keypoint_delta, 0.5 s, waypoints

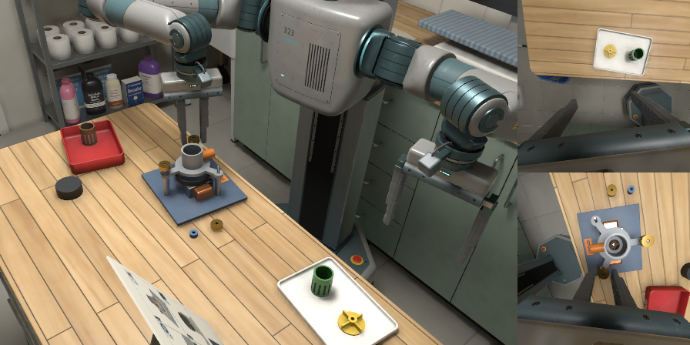R -118 676 985, 0 100 0, -96 0 -29, 35. L 325 610 622, 0 100 0, -78 -1 63, 128. Camera 777, 3 62 79, 100 -5 0

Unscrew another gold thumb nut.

R501500501491500453505500545 L500500500
